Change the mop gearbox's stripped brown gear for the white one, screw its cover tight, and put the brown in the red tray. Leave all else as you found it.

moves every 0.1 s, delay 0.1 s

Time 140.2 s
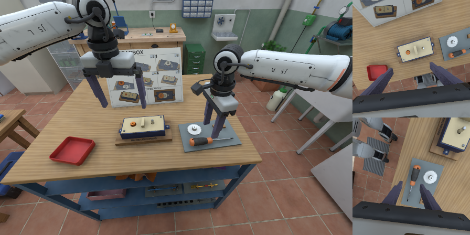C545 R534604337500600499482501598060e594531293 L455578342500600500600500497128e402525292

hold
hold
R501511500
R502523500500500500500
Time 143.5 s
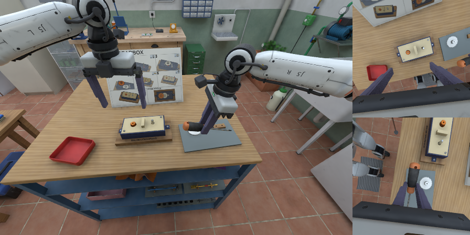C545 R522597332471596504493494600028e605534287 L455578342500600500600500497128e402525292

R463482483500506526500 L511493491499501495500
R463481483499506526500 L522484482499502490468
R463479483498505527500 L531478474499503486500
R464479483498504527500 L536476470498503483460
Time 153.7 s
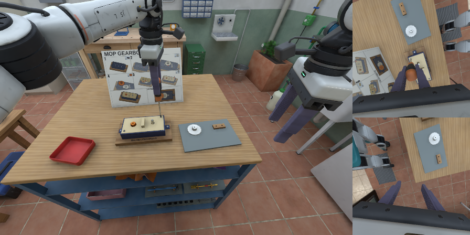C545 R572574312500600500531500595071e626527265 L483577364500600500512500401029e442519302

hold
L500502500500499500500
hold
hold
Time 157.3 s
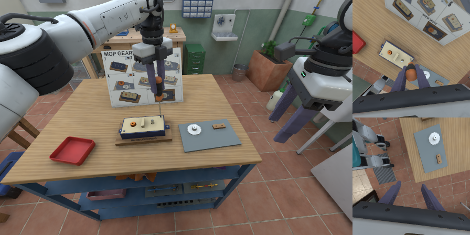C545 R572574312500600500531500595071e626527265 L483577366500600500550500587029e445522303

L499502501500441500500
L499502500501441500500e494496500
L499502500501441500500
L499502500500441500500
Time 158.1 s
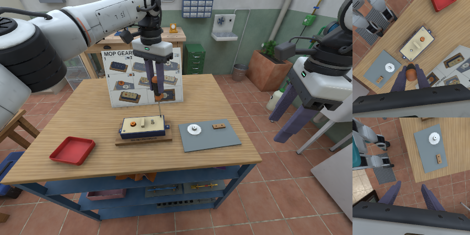C545 R572574312500600500531500595071e626527265 L482576365501600499405501531029e442520302

L500502499500442501500
L500502499500442500500
L500502499500441500500
L501502500500441500500
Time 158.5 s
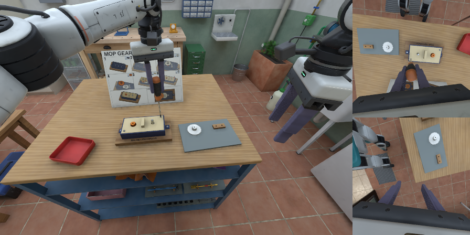C545 R572574312500600500531500595071e626527265 L482576364500600500410500456029e442520302

L501502500500441501500
L501502500500441501500
L501502501500441500500
L501502501500445500500
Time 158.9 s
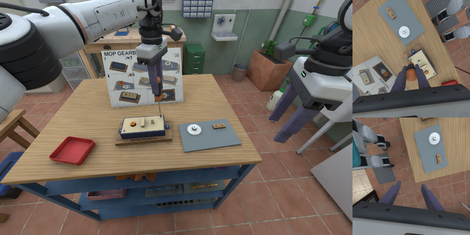C545 R572574312500600500531500595071e626527265 L483576364500600500489500401029e442519302

L501502501500466500500
L500503500500488500500
hold
hold
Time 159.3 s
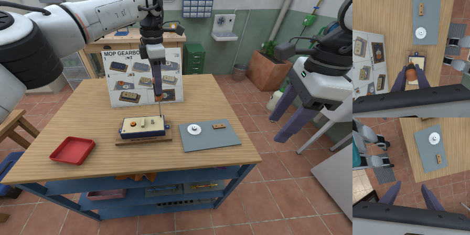C545 R572574312500600500531500595071e626527265 L483576364500600501530501405029e442519302

L500500501
L500498501499503500500
L499498500500524500500
L499499499501547500500
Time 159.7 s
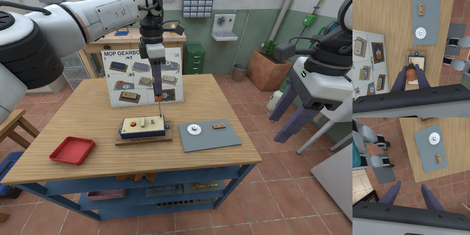C545 R572574312500600500531500595071e626527264 L483576364500600500523500403029e443519302

L499499499500556500500
L499500500500557500500
L499500501500557500500
L498499501500558500500
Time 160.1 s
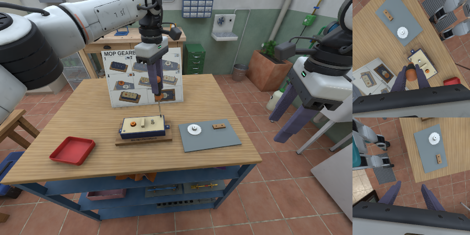C545 R572574312500600500531500595071e626527265 L483576364500600500442500418029e442520302

L499499501500558500500
L499500501501558500500
L499500501501558500500
L499500501500558500500
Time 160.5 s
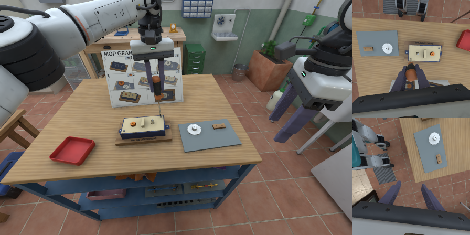C545 R572574312500600500531500595071e626527265 L482576365500600500400500494029e442520302

L500500502500558500500
L501500502500558500500
L501500501500557500500
L501500501501558500500
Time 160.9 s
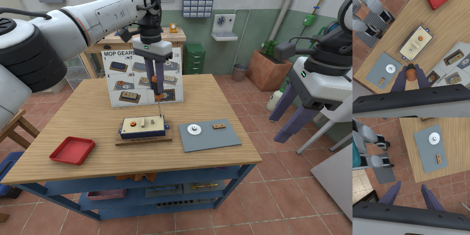C545 R572574312500600500531500595071e626527265 L482576365500600500432500573029e444521302

L501500501501558500500
L502500501500558500500
L502500501500558500500
L502500501500558500500
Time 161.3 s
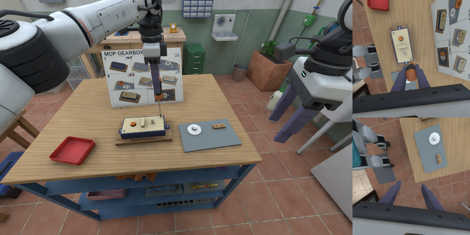C545 R572574312500600500531500595071e626527265 L483576365500600500514500599029e444522302

L501500501501558500500
L501500500501558500500
L501500500500557500500
L501500500500553500500
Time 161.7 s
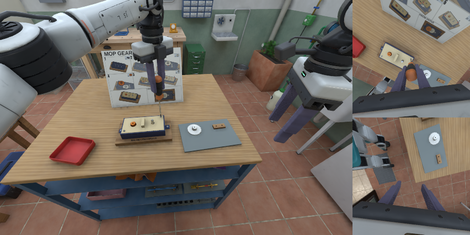C545 R572574312500600500531500595071e626527265 L483576365500600500586500551029e445522302

L501502500500533500500
L500504500500508500500
L500504501501477500500
L500503501501453499500
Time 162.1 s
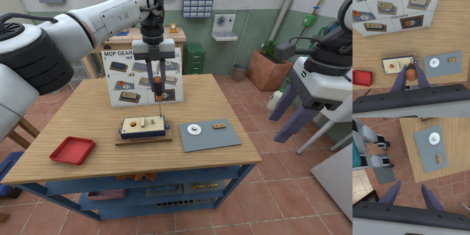C545 R572574312500600500531500595071e626527265 L483576365500600500598500520029e445522303

L499502502500443499500
L499502502500442499500
L499502501500441500500
L499502501501441500500e497497500
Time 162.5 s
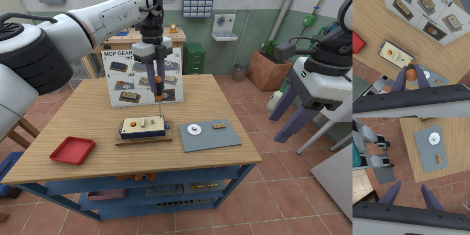C545 R572574312500600500531500595071e626527265 L483576365500600500550500587029e445522302

L499502501501441500500
L499502501501441499500
L499502501501441499500
L499502500500441500500
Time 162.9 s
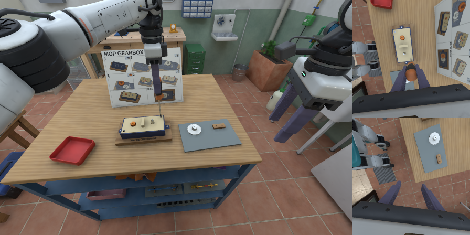C545 R572574312500600500531500595071e626527265 L482576365500600500464500593029e443521302

L499502500500441500500
L500502500501441500500
L500502500501441500500
L500502500500441500500
